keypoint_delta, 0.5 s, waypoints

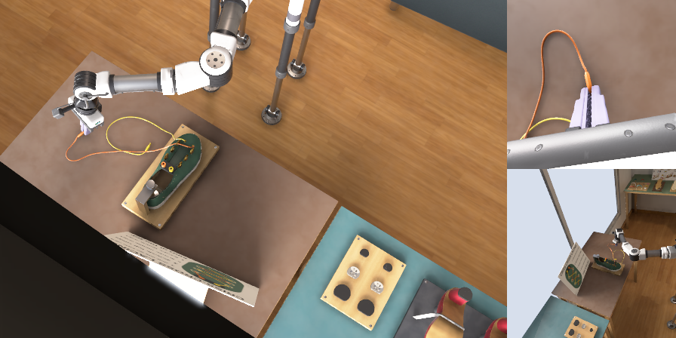R -390 1679 741, -17 97 -16, -67 1 74, 3. Base. Camera 1699, 7 93 35, 100 -8 0

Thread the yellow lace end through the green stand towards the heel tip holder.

R500499500510501488490501510 B500500500
